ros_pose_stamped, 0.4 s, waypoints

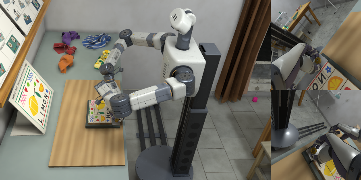R 394 -86 860, 0 0 -100, -49 87 0, 27, tips 15 26 125, 24 68 125, 6 68 125, -10 40 62, -22 40 56. L 395 84 859, 0 0 -100, 92 -39 0, 26, tips 14 -26 124, 24 -68 125, 6 -68 125, -10 -40 61, -22 -41 55. Base. Camera 471 1316 2029, -11 -79 -61, -99 8 7
right_pose: {position: {x: 0.3938, y: -0.0862, z: 0.8604}, orientation: {x: 0.255, y: -0.967, z: 0.000, w: 0.001}}
right_gripper: {position: 0.0269}
right_thumb: {thumb_x: 0.0147, thumb_y: 0.0258, thumb_z: 0.1247}
right_index: {index_x: 0.0237, index_y: 0.0676, index_z: 0.1252}
right_middle: {middle_x: 0.0059, middle_y: 0.0678, middle_z: 0.1251}
right_ring: {ring_x: -0.0100, ring_y: 0.0403, ring_z: 0.0618}
right_little: {little_x: -0.0221, little_y: 0.0398, little_z: 0.0558}
left_pose: {position: {x: 0.3949, y: 0.0837, z: 0.8590}, orientation: {x: -0.835, y: -0.550, z: -0.001, w: 0.001}}
left_gripper: {position: 0.0264}
left_thumb: {thumb_x: 0.0145, thumb_y: -0.0262, thumb_z: 0.1238}
left_index: {index_x: 0.0239, index_y: -0.0675, index_z: 0.1251}
left_middle: {middle_x: 0.0065, middle_y: -0.0676, middle_z: 0.1251}
left_ring: {ring_x: -0.0100, ring_y: -0.0402, ring_z: 0.0605}
left_little: {little_x: -0.0218, little_y: -0.0412, little_z: 0.0545}
base: {forward: 0.0000, left: 0.0000, turn_left: 0.000}

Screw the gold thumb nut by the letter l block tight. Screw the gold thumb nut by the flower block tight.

right_pose: {position: {x: 0.3942, y: -0.0846, z: 0.8604}, orientation: {x: 0.635, y: -0.772, z: -0.003, w: 0.000}}
right_gripper: {position: 0.0268}
right_thumb: {thumb_x: 0.0148, thumb_y: 0.0250, thumb_z: 0.1247}
right_index: {index_x: 0.0237, index_y: 0.0677, index_z: 0.1252}
right_middle: {middle_x: 0.0059, middle_y: 0.0681, middle_z: 0.1251}
right_ring: {ring_x: -0.0100, ring_y: 0.0402, ring_z: 0.0647}
right_little: {little_x: -0.0210, little_y: 0.0394, little_z: 0.0587}
left_pose: {position: {x: 0.3953, y: 0.0859, z: 0.8590}, orientation: {x: -0.534, y: -0.846, z: -0.001, w: 0.002}}
left_gripper: {position: 0.0265}
left_thumb: {thumb_x: 0.0140, thumb_y: -0.0267, thumb_z: 0.1238}
left_index: {index_x: 0.0239, index_y: -0.0676, index_z: 0.1251}
left_middle: {middle_x: 0.0064, middle_y: -0.0677, middle_z: 0.1251}
left_ring: {ring_x: -0.0099, ring_y: -0.0404, ring_z: 0.0647}
left_little: {little_x: -0.0216, little_y: -0.0402, little_z: 0.0580}
base: {forward: 0.0000, left: 0.0001, turn_left: 0.000}
